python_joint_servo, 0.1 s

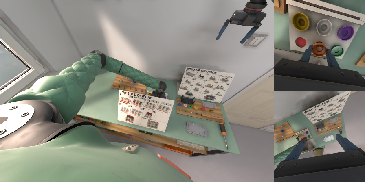R joints 105 44 -93 91 -80 97 -133, 851 -255 594, 0 0 -100, 0 -100 0, 110. L joints 72 29 -109 102 67 -67 90, 655 32 57, 0 0 -100, 17 -99 0, 46. Torso joints 866. Base. Head 22 52. Camera 137 26 838, 56 23 -79, 37 -93 -1
right.servo_j([1.830, 0.766, -1.620, 1.583, -1.390, 1.693, -2.318])
right.gripper.move(0.110)
left.servo_j([1.260, 0.512, -1.898, 1.784, 1.166, -1.176, 1.568])
left.gripper.move(0.046)
torso.move(0.866)
base.move(0.000, 0.000, 0.000)
head.move(0.384, 0.906)

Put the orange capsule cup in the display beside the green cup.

left.servo_j([1.252, 0.511, -1.900, 1.779, 1.158, -1.172, 1.568])
left.gripper.move(0.036)
